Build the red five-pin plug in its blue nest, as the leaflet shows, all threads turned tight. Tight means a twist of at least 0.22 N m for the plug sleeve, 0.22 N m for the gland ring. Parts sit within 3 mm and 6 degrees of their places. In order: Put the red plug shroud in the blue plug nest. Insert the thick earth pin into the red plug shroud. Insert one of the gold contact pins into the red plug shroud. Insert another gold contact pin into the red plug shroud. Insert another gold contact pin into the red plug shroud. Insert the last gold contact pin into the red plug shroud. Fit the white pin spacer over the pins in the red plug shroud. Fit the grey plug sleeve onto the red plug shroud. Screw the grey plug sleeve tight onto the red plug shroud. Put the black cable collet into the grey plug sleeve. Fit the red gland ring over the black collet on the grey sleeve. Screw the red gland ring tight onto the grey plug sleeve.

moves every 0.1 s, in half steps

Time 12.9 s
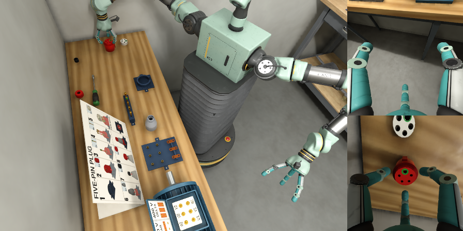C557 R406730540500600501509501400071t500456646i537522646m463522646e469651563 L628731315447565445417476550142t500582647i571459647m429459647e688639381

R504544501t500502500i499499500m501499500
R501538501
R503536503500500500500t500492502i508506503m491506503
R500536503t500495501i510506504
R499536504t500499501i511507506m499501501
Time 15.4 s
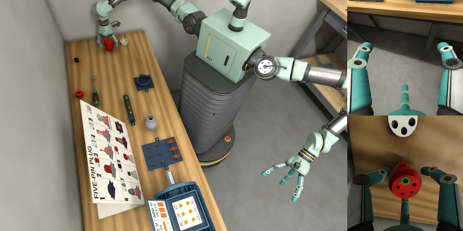C557 R406738540500600500509500400072t500457647i540524647m464520647e469656563 L628731315447565445417476550142t500582647i571459647m429459647e688639381

R491500506i499499500m497502500
R490500507
R490500507
R490498507
R491498506
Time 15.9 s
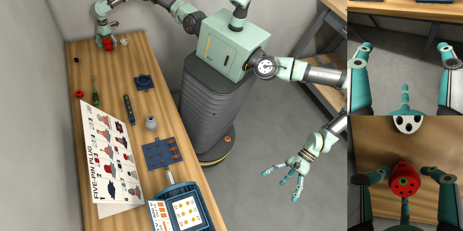C557 R404738541500600500509500400075t500454647i539523647m461522647e468659562 L628731315447565445417476550142t500582647i571459647m429459647e688639381

hold
hold
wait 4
R501500501
hold
hold
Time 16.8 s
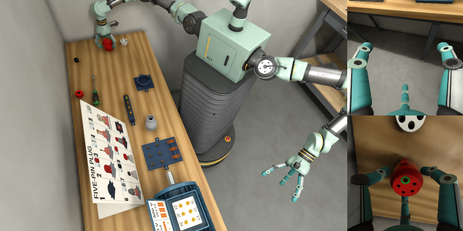C557 R403739541500600500509500400075t500454647i539523647m461522647e467661562 L628731315447565445417476550142t500582647i571459647m429459647e688639381

hold
R504498501499502499500t500502500i499499500m502499500
R507498502t500510500i491495500m509495500
R508498500t500512500i490494500m511494500
R507496502500502500500t500508500i493496500m507497500
Rt500504499i494496498m506497498
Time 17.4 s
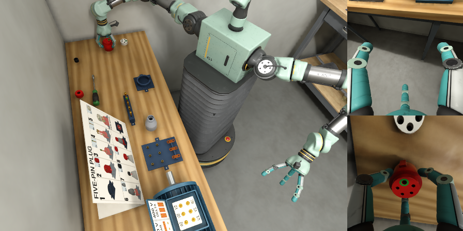C557 R404739541500600500508500400059t500463647i533520647m468518647e468660562 L628731315447565445417476550142t500582647i571459647m429459647e688639381

R503496500500504500500t500511497i485490495m514492495
Rt500518494i477486491m521487491
R503496497500504500500m520488492
R513486487t500517494m520489492
R526472472500504500500
